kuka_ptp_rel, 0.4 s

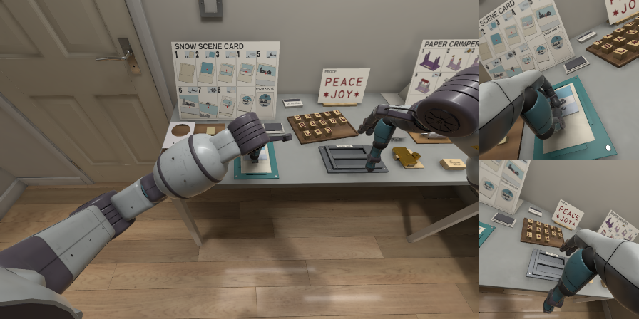R joints 77 53 -45 125 -136 90 -127, 680 -217 156, 0 0 -100, 100 0 0, 119, tips 21 -14 152, 30 130 154, 6 130 155. L joints 58 30 -42 121 11 -102 72, 673 107 15, 5 -11 -99, -91 -42 0, 0, tips 24 -45 133, 27 -71 136, 9 -55 87. Torso joints 429. Base. Head 17 51. Camera 212 22 557, 61 18 -77, 29 -96 0

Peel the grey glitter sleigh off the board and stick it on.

L: PTP_REL {A1 -0.26, A2 0.07, A3 -0.04, A4 -0.21, A5 -0.18, A6 0.42, A7 0.01}
